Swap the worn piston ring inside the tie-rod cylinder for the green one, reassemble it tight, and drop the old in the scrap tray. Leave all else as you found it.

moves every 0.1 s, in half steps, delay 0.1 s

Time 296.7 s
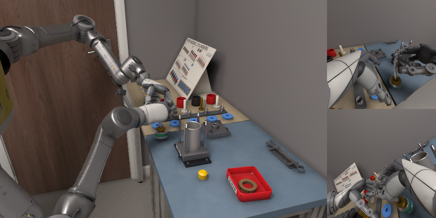C524 R493589458507527596600494494033t515527634i525577635m507577635r489544571e433616339 L493602470504579439400500494073t509510633i516389635m506453580r489456571e401529550

hold
hold
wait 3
R500500498t500502500m500497499
Rt501505500i500496500m500494499
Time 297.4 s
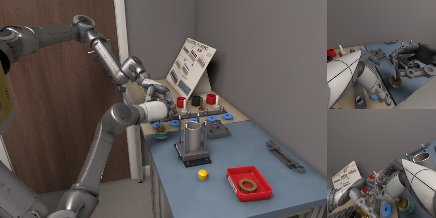C524 R493589460507530595600494495036t514525634i525577635m507577636r489544571e435615339 L493602470504579439400500494073t509510633i516389635m506453580r489456571e401529550

hold
Rm500495500
Rt500503500i500496500m500496500
Rt500503500m500496500
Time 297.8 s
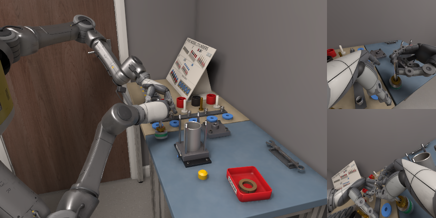C524 R493589460507530595600494495027t515529634i525573635m507571635r489544571e435615339 L493602470504579439400500494073t509510633i516389635m506453580r489456571e401529550

Ri500496500m500496500
Rt500503500i500496500m500496500
Rt500503500i500496500m500496500
Rt501503500i500496500m500496500
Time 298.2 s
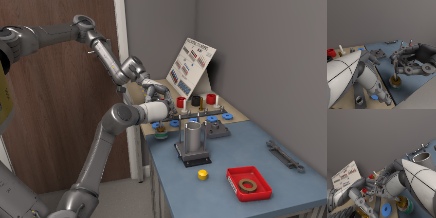C524 R493589460507530595600494495019t516532634i525569635m507566635r489544571e435615339 L493602470504579439400500494073t509510633i516389635m506453580r489456571e401529550

Rt501503500i500496500m500496500
Rt501503500i500496500m500496500
Rt501503500i500496500m500495500
Rt500499500i500496500m500501500
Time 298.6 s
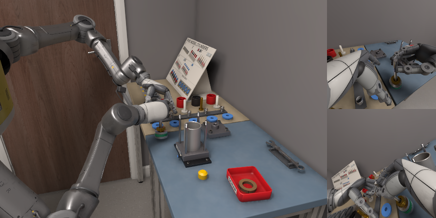C524 R493589460507530595600494495011t516535634i525564635m507562635r489544571e435615339 L493602470504579439400500494073t509510633i516389635m506453580r489456571e401529550

Ri500496500m500501500
Ri500496500
Rt500504499i500500499m500498499
Rt501511498i499498499m500495498r500500498
